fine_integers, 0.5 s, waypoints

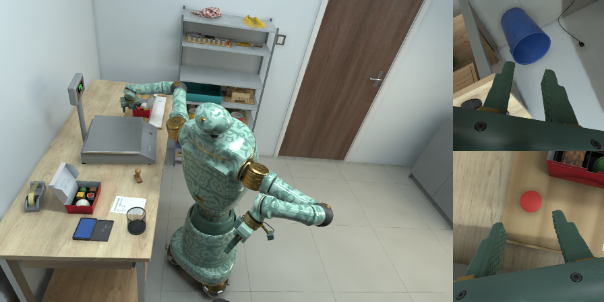R -8 -780 110, -21 -41 -89, -91 42 2, 52. L 432 358 233, 51 -21 -83, 85 22 47, 31. Base. Camera 1035 637 1157, -68 -42 -60, -61 78 15
-818,-78003,11016,14628,-22786,3285,5219,43162,35808,23314,16561,19676,2424,3117,0,0,0

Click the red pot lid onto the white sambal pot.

-2762,-80083,5426,12817,-23683,3164,5126,43192,35803,23301,16564,19684,2434,3117,1,13,2
